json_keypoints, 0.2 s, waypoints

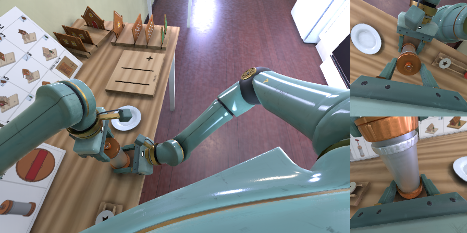R 339 85 20, 33 86 -38, 94 -35 2, 63. L 341 87 139, 0 0 -100, -95 33 0, 60. Base. Camera 103 -26 588, 49 -20 -85, -37 -93 0
{"right": {"points": [299.5, -18.8, 66.5, 300.3, 99.2, 19.6, 378.2, 70.0, 21.2]}, "left": {"points": [341.2, 86.8, 258.6, 303.0, 100.2, 138.8, 378.5, 74.3, 138.5]}, "base": [0.0, 0.0, 0.000]}

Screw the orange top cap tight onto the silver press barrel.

{"right": {"points": [299.2, -19.3, 67.3, 304.2, 97.1, 20.8, 372.9, 71.5, 21.8]}, "left": {"points": [340.6, 87.3, 259.3, 295.5, 93.3, 139.1, 386.6, 81.4, 139.4]}}
